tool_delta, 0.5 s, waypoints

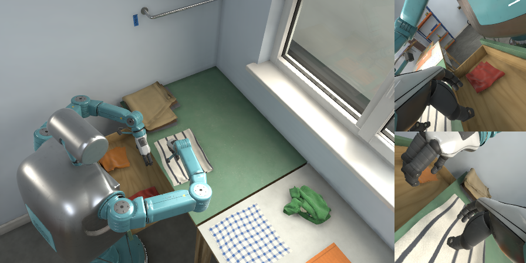R -73 1371 946, 8 100 5, -48 0 88, 51, tips 15 15 125, 21 81 125, 4 82 125. L -224 1364 909, 0 100 0, -52 0 85, 59, tips 15 -10 124, 21 -83 125, 4 -84 125. Base. Camera 2218, 3 78 62, 100 -3 0

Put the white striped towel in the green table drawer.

R398497515501510503507t499494500i500502500m500502500 L394458509500500504501t500500500i500500500m500500500
